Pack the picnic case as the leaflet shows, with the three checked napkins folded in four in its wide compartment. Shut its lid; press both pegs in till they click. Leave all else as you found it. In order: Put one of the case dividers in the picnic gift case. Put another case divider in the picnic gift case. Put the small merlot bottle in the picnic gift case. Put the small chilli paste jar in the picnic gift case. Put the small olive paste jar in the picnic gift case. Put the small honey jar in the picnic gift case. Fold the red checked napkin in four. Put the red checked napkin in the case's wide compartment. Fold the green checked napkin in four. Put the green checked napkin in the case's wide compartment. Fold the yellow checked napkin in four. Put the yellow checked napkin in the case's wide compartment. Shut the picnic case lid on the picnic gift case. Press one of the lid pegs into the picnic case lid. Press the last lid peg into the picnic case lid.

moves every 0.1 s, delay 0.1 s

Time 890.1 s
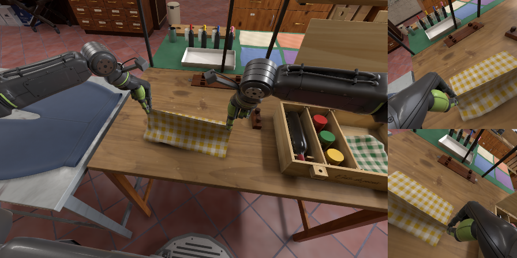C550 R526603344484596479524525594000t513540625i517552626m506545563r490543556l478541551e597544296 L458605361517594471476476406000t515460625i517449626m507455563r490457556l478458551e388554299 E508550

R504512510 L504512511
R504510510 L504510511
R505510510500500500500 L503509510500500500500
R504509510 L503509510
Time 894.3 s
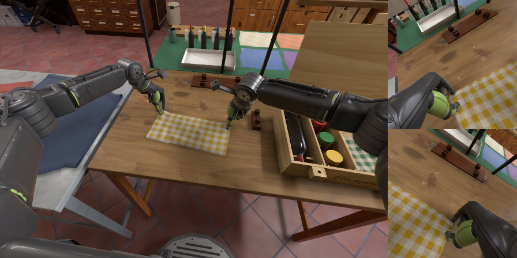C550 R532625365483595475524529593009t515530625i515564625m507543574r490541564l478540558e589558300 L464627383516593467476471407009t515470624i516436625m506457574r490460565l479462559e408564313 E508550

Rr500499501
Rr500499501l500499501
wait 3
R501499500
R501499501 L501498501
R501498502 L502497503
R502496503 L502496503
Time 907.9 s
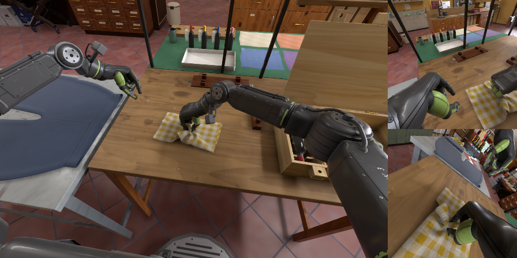C550 R493627361499600501403499525000t515540623i517555624m507545563r490543556l478542551e572569305 L447597375546587481473493404008t515470624i516437625m506457574r490460566l479461560e383559293 E508550

R502494498
R501490499
R500489499
R500489499
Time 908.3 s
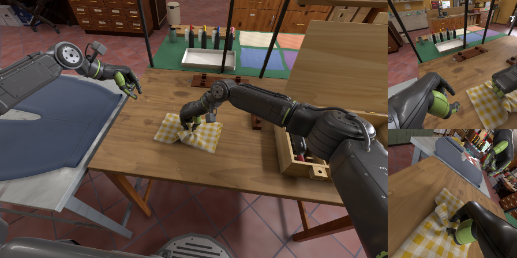C550 R494625360499600501403499525000t516540623i518555624m507545562r490543556l478542551e573568305 L446597375546587481473493404008t515470624i516437625m506457574r490460566l479461560e383559292 E508550

R501490498
R501490499
R501490499
R501490499
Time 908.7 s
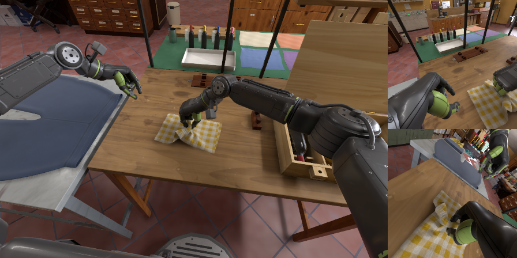C550 R494622360499600501403499525000t516540623i518555624m507545562r490543556l478542551e573566305 L446597375546587481473493404008t515470624i516437625m506457574r490460566l479461560e383559292 E508550

R501490499
R501490499
R501490498
R501491498
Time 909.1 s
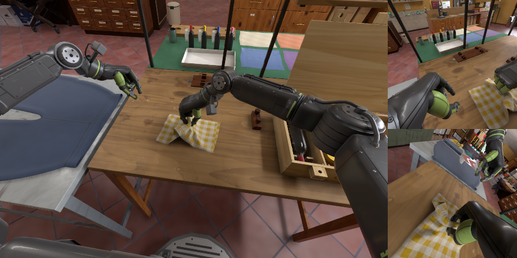C550 R494618360499600501403499525000t516540623i518555624m507545562r490543556l478542551e574565305 L446597375546587481473493404008t515470624i516437625m506457574r490460566l479461560e383559292 E508550

R501491499
R500492499
R500494499
hold
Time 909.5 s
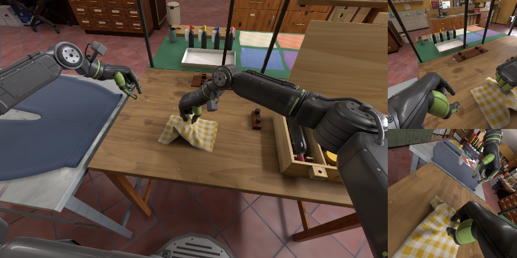C550 R494614360499600501403499525000t516540623i518555624m507545562r490543556l478542551e574563305 L446597375546587481473493404008t515470624i516437625m506457574r490460566l479461560e383559292 E508550

hold
hold
R501496499
R501493499
R501488498
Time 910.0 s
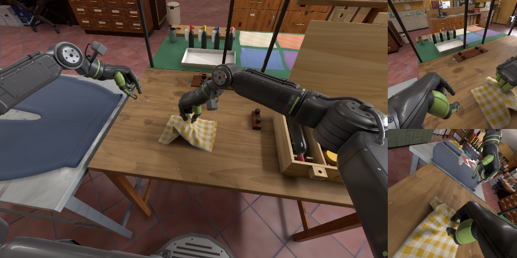C550 R494613360499600501403499525000t516540623i518555624m507545562r490543556l478542551e574562305 L446597375546587481473493404008t515470624i516437625m506457574r490460566l479461560e383559292 E508550

R501485498e501488501
R501483498e499488502
R501484498
R501484498
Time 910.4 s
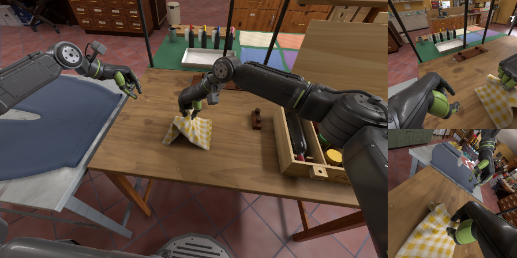C550 R494608360499600501403499525000t516540623i518555624m507545562r490543556l478542551e575558306 L446597375546587481473493404008t515470624i516437625m506457574r490460566l479461560e383559292 E508550

R501484499
R500483498
R500484498
R501484498
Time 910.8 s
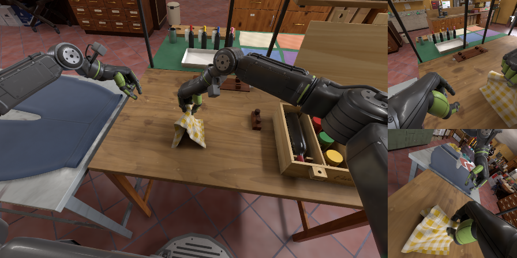C550 R494602359499600501403499525000t516540623i518555624m507545562r490543556l478542551e575556306 L446598375546587481473493404008t515470624i516437625m506457574r490460566l479461560e383559292 E508550

R501484498
R501483498
R501483499t501516493
R501484498
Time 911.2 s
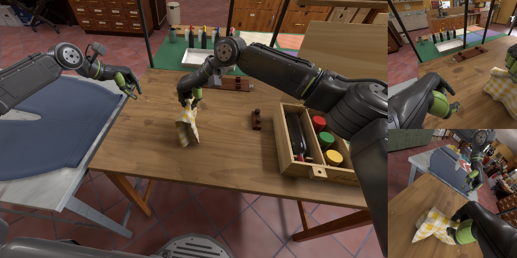C550 R494595359499600501403499525000t516540623i518555624m507545562r490543556l478542551e575553306 L446598375546587481473493404008t515470624i516437625m506457574r490460566l479461560e383559292 E508550

R501484498
R501484498
R501485498e498488500
R500488498e498491500
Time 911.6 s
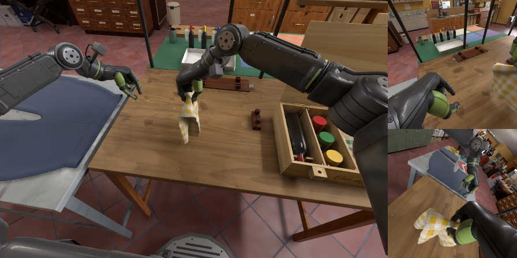C550 R494588359499600501403499525000t516540623i518555624m507545562r490543556l478542551e575549306 L446598375546587481473493404008t515470624i516437625m506457574r490460566l479461560e383559292 E508550

R501491499
hold
R501499499
hold
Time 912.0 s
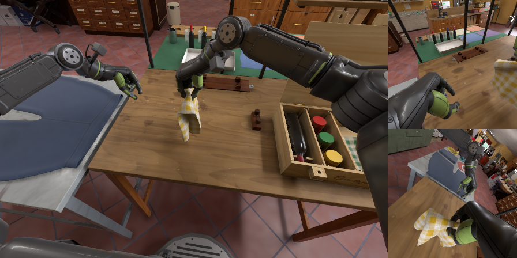C550 R494585359499600501403499525000t516540623i518555624m507545562r490543556l478542551e575547306 L446598375546587481473493404008t515470624i516437625m506457574r490460566l479461560e383559292 E508550

hold
hold
hold
hold
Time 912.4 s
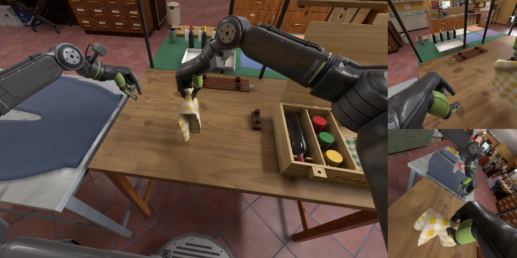C550 R494585359499600501403499525000t516540623i518555624m507545562r490543556l478542551e575547306 L446598375546587481473493404008t515470624i516437625m506457574r490460566l479461560e383559292 E508550

R505495495500503500500
R510490491500506500500
R517483486500509501500
R523480482500512501500
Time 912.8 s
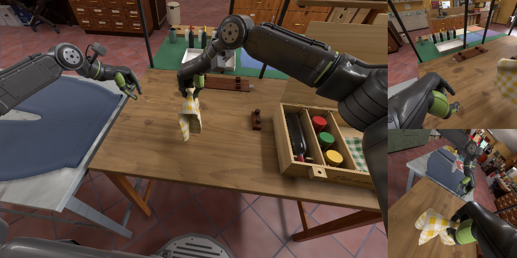C550 R496583357499600500404499529000t516540623i518555624m507545562r490543556l478542551e578546305 L447598375546586481473493404008t515470624i516437625m506457574r490460566l479461560e383559292 E508550

R527480482500514500500
R528481483500514500500e528482483
R530483486500512500500
R532485487500511500500
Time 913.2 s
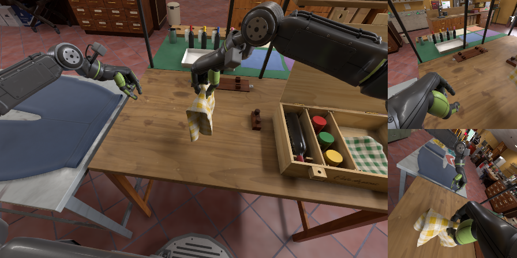C550 R506575350499600501412498547000t516540623i518555624m507545562r490543556l478542551e592538298 L446598375546587481473493404008t515470624i516437625m506457574r490460566l479461560e383559292 E508550

R533486489500511500500
R534488490499510500500
R534489490499510500500
R535489490500511500500e522493478
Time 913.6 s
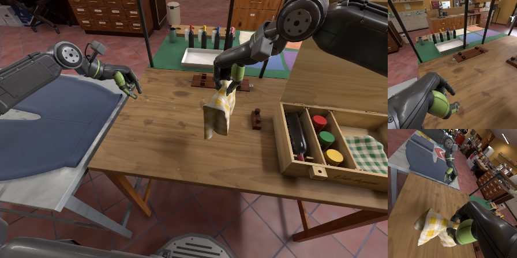C550 R520569346498600501421498561000t516540623i518555624m507545562r490543556l478542551e603535290 L446597375546587481473493404008t515470624i516437625m506457574r490460566l479461560e383559293 E508550

R535491490500510500500
R535493489500510499500
R535496489500510499500
R535497489500510500500
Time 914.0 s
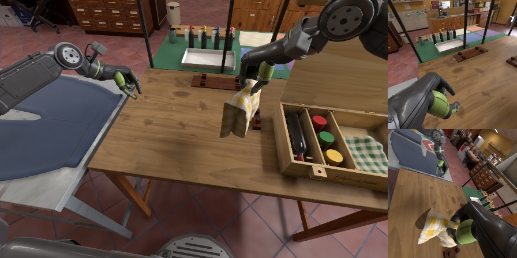C550 R535566342499600501431498573000t516540623i518555624m507545562r490543556l478542551e613534280 L446598375546587481473493404008t515470624i516437625m506457574r490460566l479461560e383559293 E508550

R535498488500510500500
R535498488500510500500
R535498488499510500500e515500473
R535497488499510500500e513501474
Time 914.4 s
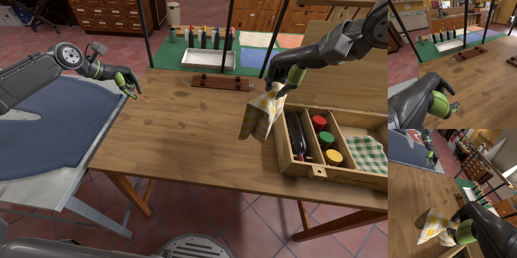C550 R550565337499600502443498582000t516540623i518555624m507545562r490543556l478542551e622536268 L446598375546587481473493404008t515470624i516437625m506457574r490460566l479461560e383559293 E508550

R534498488500509499500e512505475
R535499488500509499500e511506475
R535498487500510500500
R534498487500510500500
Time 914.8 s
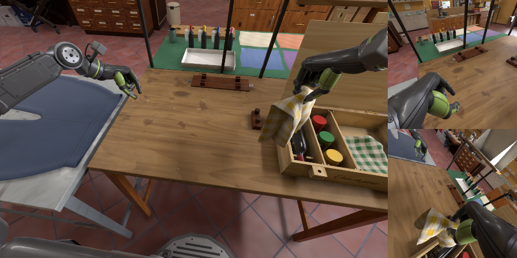C550 R566565333499600502456498590000t516540623i518555624m507545562r490543556l478542551e627537256 L446597375546587481473493404008t515470624i516437625m506457574r490460566l479461560e383559293 E508550

R534499487500510499500
R533499486500510499500
R533499485500509500500
R531498486500508500500
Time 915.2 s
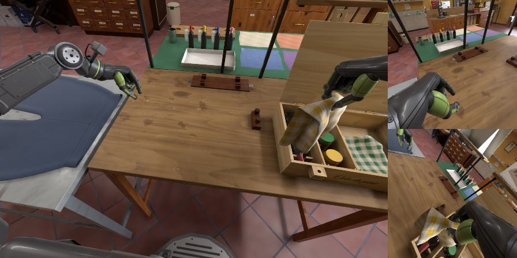C550 R581565327500600502470498595000t516540623i518555624m507545562r490543556l478542551e631541245 L446598375546587481473493404008t515470624i516437625m506457574r490460566l479461560e383559293 E508550

R519499491
R506499497
hold
hold
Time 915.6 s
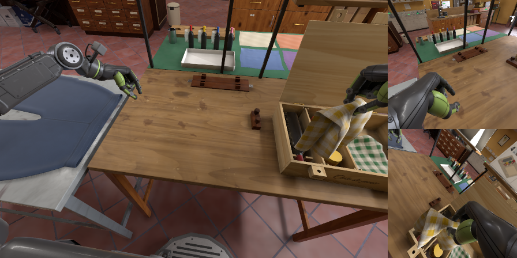C550 R589565324499600502477498597000t516540623i518555624m507545562r490543556l478542551e632544238 L446597375546587481473493404008t515470624i516437625m506457574r490460566l479461560e383559293 E508550

hold
hold
R499498498
hold
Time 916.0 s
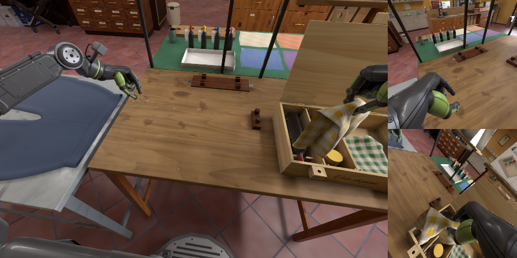C550 R589565324500600502477498597000t516540623i518555624m507545562r490543556l478542551e632543238 L446598375546587481473493404008t515470624i516437625m506457574r490460566l479461560e383559293 E508550

hold
R499499499
hold
hold
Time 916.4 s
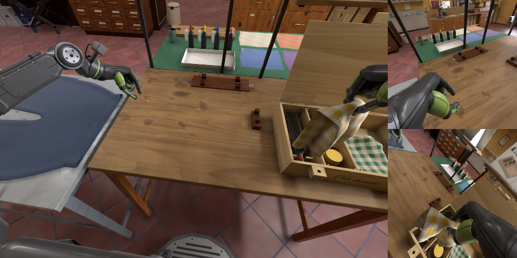C550 R589565324500600502477498597000t516540623i518555624m507545562r490543556l478542551e632543238 L446598375546587481473493404008t515470624i516437625m506457574r490460566l479461560e383559293 E508550

R514499492500504500500
R527499485500507500500
R532499481500508500500
R532500480500507500500
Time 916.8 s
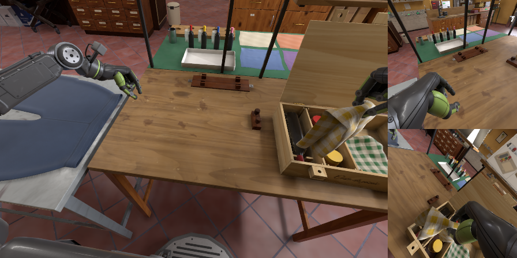C550 R595565321500600502482498598000t516540623i518555624m507545562r490543556l478542551e633545234 L446598375546587481473493404008t515470624i516437625m506457574r490460566l479461560e383559293 E508550

R531500480500507500500
R530500481500508500500
R530500480500508499500
R529500479499507499500
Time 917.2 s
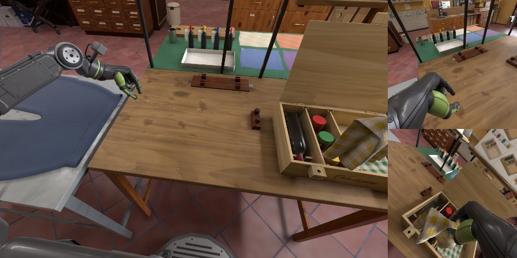C550 R609565313499600502494498600000t516540623i518555624m507545562r490543556l478542551e633549222 L446597375546587481473493404008t515470624i516437625m506457574r490460566l479461560e383559293 E508550

R529500477499507500500
R528500477500508500500e495512479
R527501476500507500500e495513480
R526502475499506500500e494512480
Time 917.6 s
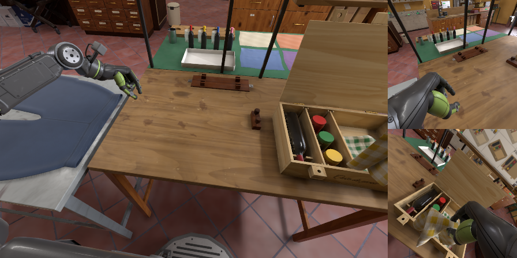C550 R622565304500600502505498600000t516540623i518555624m507545562r490543556l478542551e631553213 L446597375546587481473493404008t515470624i516437625m506457574r490460566l479461560e383559293 E508550

R525505474499506500500
R523508475499505499500
R519514476499505499500
R515519478499505500500
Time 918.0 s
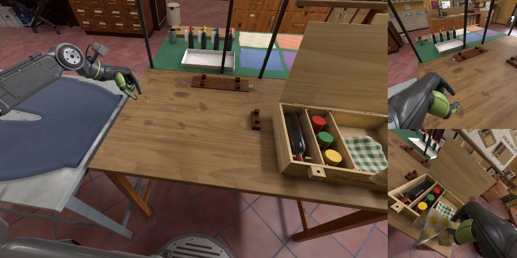C550 R633569293500600501514499599000t516541623i518555624m507545562r490543556l478542551e628559204 L446598375546587481473493404008t515470624i516437625m506457574r490460566l479461560e383559293 E508550

R509527484499503500500
R504531492
R501524496
R499515498e496506493
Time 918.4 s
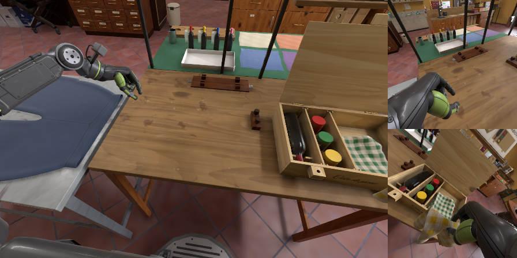C550 R638580287500600500519500598000t516541623i518555624m507545562r490543556l478542551e624562195 L446598375546587481473493404008t515470624i516437625m506457574r490460566l479461560e383559294 E508550

R499507500
hold
hold
hold
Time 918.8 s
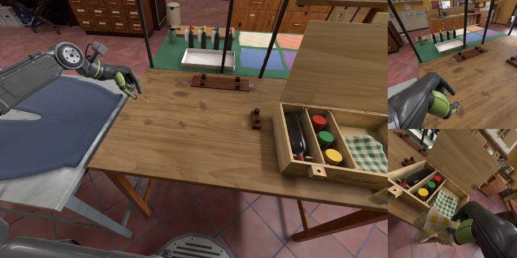C550 R638584287500600500518500598000t516541623i518555624m507545562r490543556l478542551e623563193 L446597375546587481473493404008t515470624i516437625m506457574r490460566l479461560e383559293 E508550

hold
hold
hold
hold
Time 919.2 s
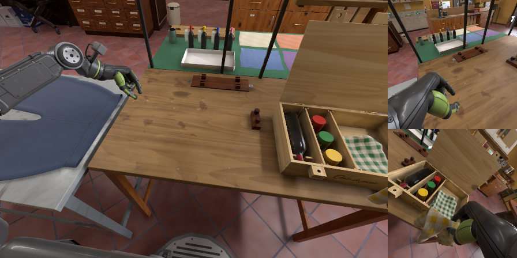C550 R638584287500600500519500598000t516541623i518555624m507545562r490543556l478542551e623563193 L446597375546587481473493404008t515470624i516437625m506457574r490460566l479461560e383559293 E508550

hold
R499499500
hold
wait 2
R501501503
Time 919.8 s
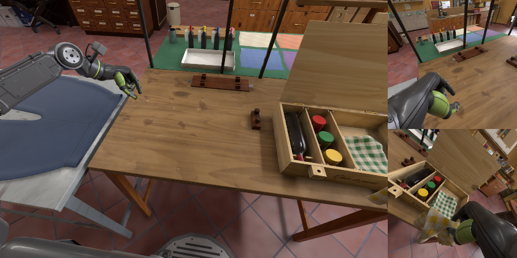C550 R638584287500600500518500598000t516541623i518555624m507545562r490543556l478542551e623563194 L446597375546587481473493404008t515470624i516437625m506457574r490460566l479461560e383559293 E508550

R502503506
R503504509499500500500
R504505511498500500500
R504506513
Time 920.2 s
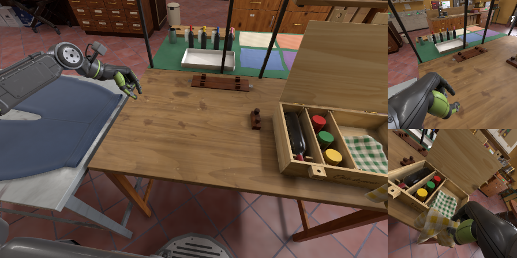C550 R639586289500600499518501598000t516541623i518555624m507545562r490543556l478542551e624562195 L446597375546587481473493404008t515470624i516437625m506457574r490460566l479461560e383559293 E508550

R504507515499500500500
R504507515498500500500
R504507515498500500500
R504507515498500501500
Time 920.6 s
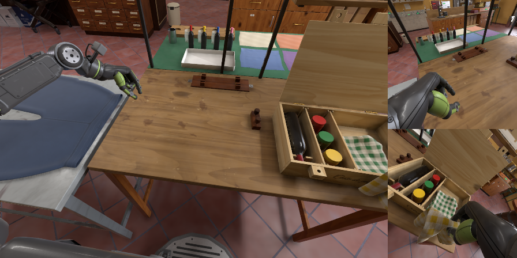C550 R641589296500600496518504598000t516541623i518555624m507545562r490543556l478542551e627559201 L446597375546587481473493404008t515470624i516437625m506457574r490460566l479461560e383559293 E508550

R504507515498500501500
R503508515498500500500
R503507515497500500500
R502507515497500500500
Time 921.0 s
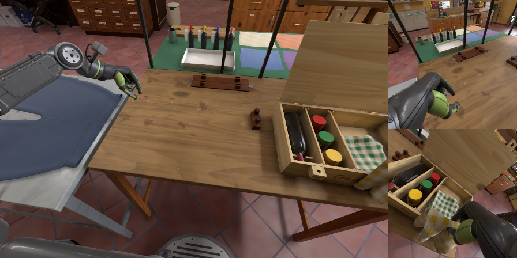C550 R643593302498600493518508598000t516541623i518555624m507545562r490543556l478542551e630556208 L446597375546587481473493404008t515470624i516437625m506457574r490460566l479461560e383559293 E508550

R502507515497500500500
R503507515498500500500
R503507515498500500500
R502507515498500500500
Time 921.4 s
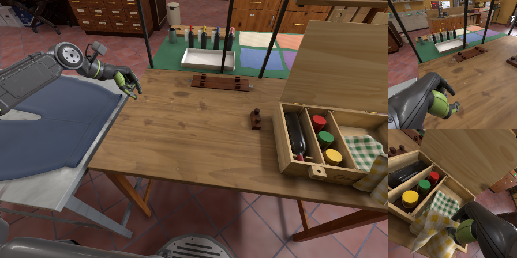C550 R644596309498599488518512598000t516540623i518555624m507545562r490543556l478542551e632553216 L446598375546587481473493404008t515470624i516437625m506457574r490460566l479461560e383559293 E508550

R502506515
R502506515499500500500
R502506515
R502505515499500500500
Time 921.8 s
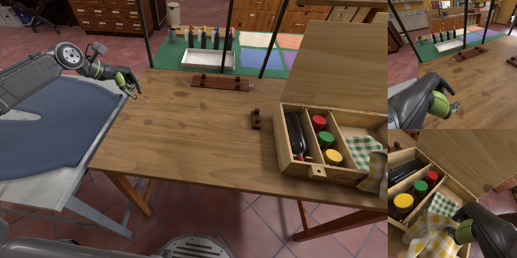C550 R645600316497599485518515597000t516540623i518555624m507545562r490543556l478542551e633551225 L446598375546587481473493404008t515470624i516437625m506457574r490460566l479461560e383559293 E508550

R502505515
R502506515
R502506515499501500500
R502506515
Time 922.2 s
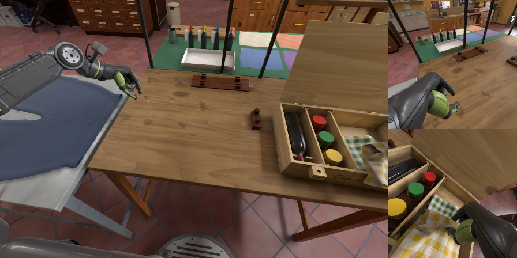C550 R646603323497599484518516597000t516540623i518555624m507545562r490543556l478542551e633549232 L446598375546587481473493404008t515470624i516437625m506457574r490460566l479461560e383559293 E508550

R502507515
R503507515
R503506514501499499500e497496517
R502505512502500499500
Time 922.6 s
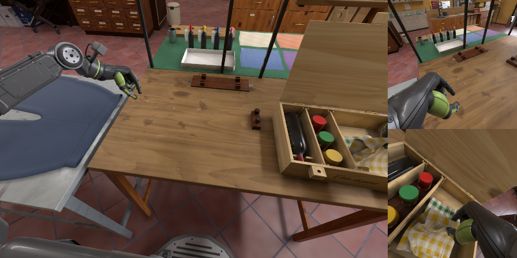C550 R647606330497598483519517597000t516540623i518555624m507545562r490543556l478542551e632549240 L446598375546587481473493404008t515470624i516437625m506457574r490460566l479461560e383559293 E508550

R501504510
R501504507
R500502506
hold
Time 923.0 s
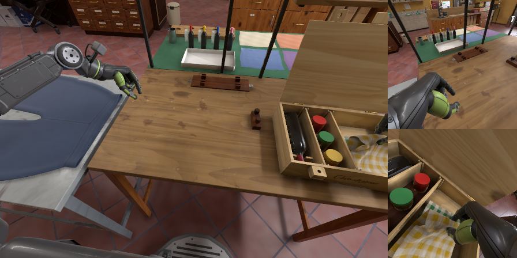C550 R648609335497599484519516597000t516540623i518555624m507545562r490543556l478542551e631548245 L446597375546587481473493404008t515470624i516437625m506457574r490460566l479461560e383559293 E508550

hold
hold
hold
R500499499
hold
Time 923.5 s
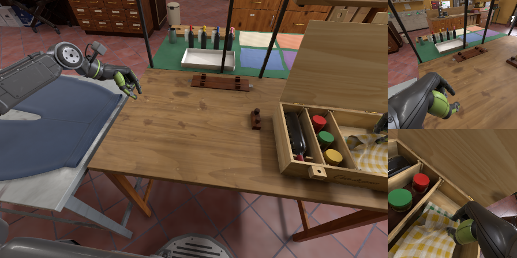C550 R648609336497599485519516597000t516540623i518555624m507545562r490543556l478542551e631548246 L446597375546587481473493404008t515470624i516437625m506457574r490460566l479461560e383559293 E508550

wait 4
R499498499
hold
hold
hold
R499499501
R500500503499499501500
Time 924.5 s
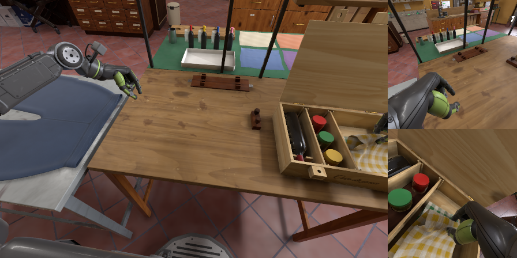C550 R648609336497599485519516597000t516540623i518555624m507545562r490543556l478542551e631548246 L446597375546587481473493404008t515470624i516437625m506457574r490460566l479461560e383559293 E508550

R500501505498499501500
R501502506497500500500
R501503508497500500500
R501504508497500500500
